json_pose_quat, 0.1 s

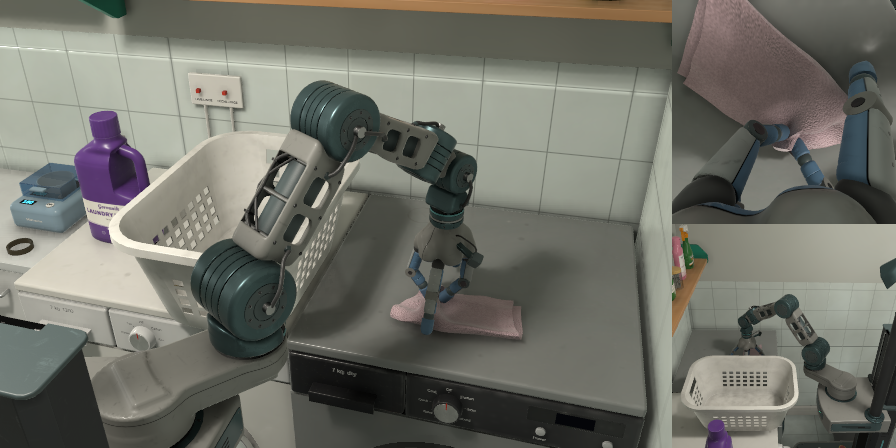R 537 -333 22, 0 0 -100, 6 100 0, 7, tips 0 -3 156, 109 0 150, 0 23 156, -109 0 149. Camera -530 -492 811, 81 28 -51, 31 -95 -3
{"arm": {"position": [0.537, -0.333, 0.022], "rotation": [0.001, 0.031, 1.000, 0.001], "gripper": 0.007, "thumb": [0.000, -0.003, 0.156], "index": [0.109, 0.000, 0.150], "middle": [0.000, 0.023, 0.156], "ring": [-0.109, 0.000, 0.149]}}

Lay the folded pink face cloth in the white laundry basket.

{"arm": {"position": [0.538, -0.335, 0.031], "rotation": [0.000, 0.031, 1.000, 0.001], "gripper": 0.000, "thumb": [0.000, 0.009, 0.149], "index": [0.104, 0.000, 0.153], "middle": [0.000, 0.005, 0.147], "ring": [-0.102, 0.000, 0.153]}}
